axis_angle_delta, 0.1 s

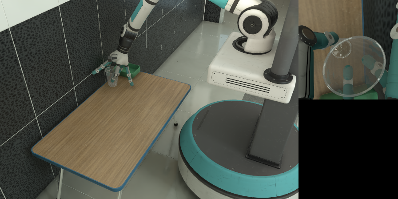R 712 16 373, 26 33 -91, 57 -81 -13, 51, tips 0 -37 146, 103 -33 138, 19 26 147, -19 26 147, -104 -33 137. Camera -53 1093 1200, 36 -71 -60, -89 -45 0

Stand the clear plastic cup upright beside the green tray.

position: 0.0 0.0 -0.4; rotation: -0.30 -0.89 -0.34 0.2; gripper: 3.7; thumb: 0.0 0.3 -0.1; index: 0.4 -0.1 -0.4; middle: -0.2 -0.2 -0.1; ring: 0.2 -0.2 -0.1; little: -0.4 -0.1 -0.4
